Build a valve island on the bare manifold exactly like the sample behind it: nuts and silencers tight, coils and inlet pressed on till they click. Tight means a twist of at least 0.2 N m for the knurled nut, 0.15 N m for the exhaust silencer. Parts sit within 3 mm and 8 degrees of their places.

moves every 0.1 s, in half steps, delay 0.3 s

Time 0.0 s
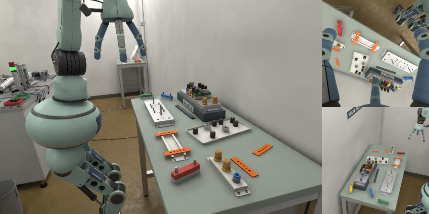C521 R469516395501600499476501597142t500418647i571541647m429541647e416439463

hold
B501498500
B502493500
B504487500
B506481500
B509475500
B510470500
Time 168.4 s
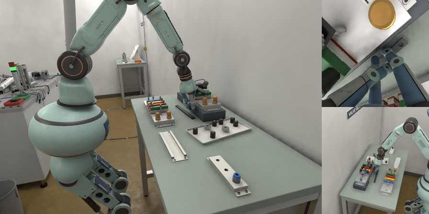C521 R537590478526596506416526453029t500533630i513512655m485508656e469460467

R500512500
R500512500
R500512500
R500512500
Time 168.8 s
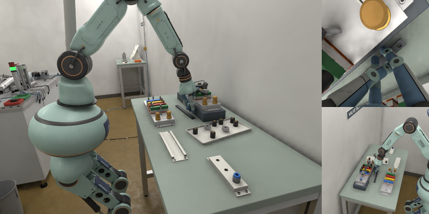C521 R537592477526596506416526453029t500533630i513512655m485508656e470461467

R500512500
R500510500
R500500500m499500500
hold
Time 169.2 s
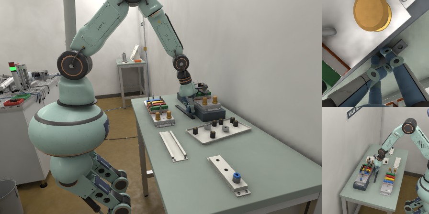C521 R537595477526596506416526453029t500533630i513512655m485508656e472462467

Rm499501500
hold
hold
hold
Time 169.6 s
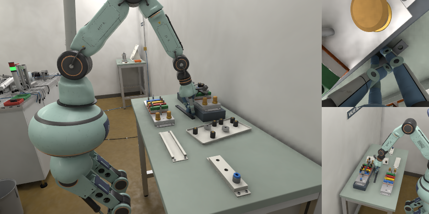C521 R537595477526596506416526453029t500533630i513512655m485508655e472462467

hold
R498498501
R492498498
R485500494
R479500492
R477500491
R479500492
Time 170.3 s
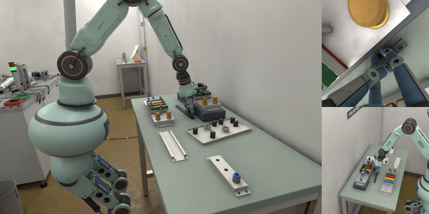C521 R535595476526596506416526453029t500533630i513512655m485508655e471461467

R485500494
R493500496
hold
hold
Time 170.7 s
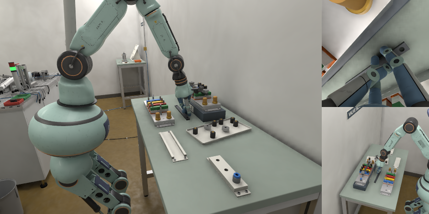C521 R531595475527596506416526453029t500533630i513512655m485508655e469460466

hold
R500486500
R499468502499500502500
R499452502498500508500
R502436501498500514500
